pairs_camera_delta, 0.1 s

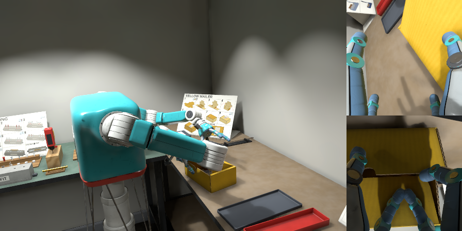R 93 204 1288, 65 55 53, 6 -73 68, 68, tips 0 -75 122, 36 0 116, 0 6 119, -6 0 120. L 215 146 1339, 50 69 -52, -86 32 -40, 126, tips 0 74 122, 73 0 123, 0 -73 123, -73 0 123. Base. Camera 1461, -8 -96 -26

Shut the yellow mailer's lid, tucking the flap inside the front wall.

R: position x=+8 y=+9 z=-2 rotation rx=-1.7 ry=+0.8 rz=-1.0 grip=-15 index index_x=+12 index_y=+0 index_z=+4 middle middle_x=+0 middle_y=-5 middle_z=-2 ring ring_x=+5 ring_y=+0 ring_z=-3 | L: position x=-1 y=+5 z=+0 rotation rx=+0.7 ry=+0.5 rz=+0.2 thumb thumb_x=+0 thumb_y=+11 thumb_z=-6 index index_x=+0 index_y=+0 index_z=+0 middle middle_x=+0 middle_y=+0 middle_z=+0 ring ring_x=+0 ring_y=+0 ring_z=+0
